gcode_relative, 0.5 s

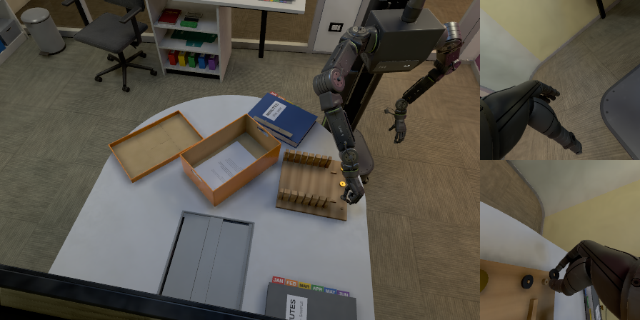R 662 -312 807, 30 -32 -90, 77 64 3, 8, tips 12 23 104, 13 51 105, 6 37 60, -8 34 53, -18 33 48. L 106 245 502, 0 0 -100, -100 0 0, 81, tips 13 10 103, 18 -89 104, 3 -90 105, -11 -90 102, -24 -88 86. Base. Camera 1180 -836 1914, -57 7 -82, 10 100 1

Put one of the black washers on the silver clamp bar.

T1 G91 G1 X-74.7 Y-20.2 Z31.4 A1.5 B1.5 C-13.6 S0.0
